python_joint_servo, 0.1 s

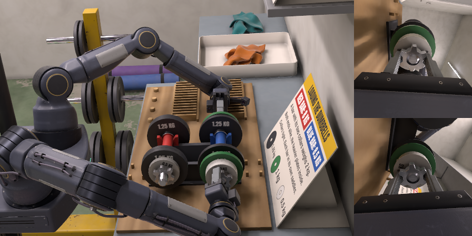R joints 34 73 27 57 38 84 124, 589 -152 934, 0 100 0, -38 0 93, 52. L joints 31 71 16 55 46 90 -34, 589 170 934, 0 -100 0, 3 0 100, 52. Torso joints 517. Base. Camera 607 -1432 1853, -8 87 -49, 100 6 -7
right.servo_j([0.592, 1.268, 0.472, 0.994, 0.670, 1.474, 2.167])
right.gripper.move(0.052)
left.servo_j([0.532, 1.243, 0.286, 0.953, 0.811, 1.576, -0.601])
left.gripper.move(0.052)
torso.move(0.517)
base.move(0.000, 0.000, 0.000)

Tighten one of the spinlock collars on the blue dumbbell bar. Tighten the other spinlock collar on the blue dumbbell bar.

right.servo_j([0.582, 1.271, 0.458, 0.981, 0.673, 1.485, 2.379])
right.gripper.move(0.067)
left.servo_j([0.551, 1.245, 0.319, 0.962, 0.790, 1.558, -0.804])
left.gripper.move(0.067)
torso.move(0.519)
